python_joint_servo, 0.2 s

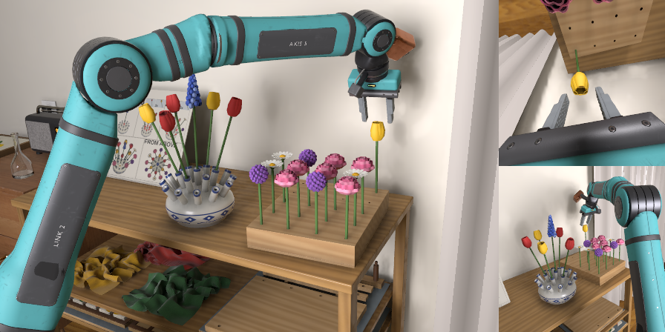R joints -41 21 71 16 69 -42, 688 624 251, 7 40 -91, -98 18 0, 50. Base. Camera 740 -611 570, -28 90 -34, 96 28 -6
arm.servo_j([-0.719, 0.375, 1.242, 0.272, 1.201, -0.727])
arm.gripper.move(0.050)
base.move(0.000, 0.000, 0.000)

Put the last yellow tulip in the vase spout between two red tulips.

arm.servo_j([-0.719, 0.375, 1.303, 0.279, 1.141, -0.745])
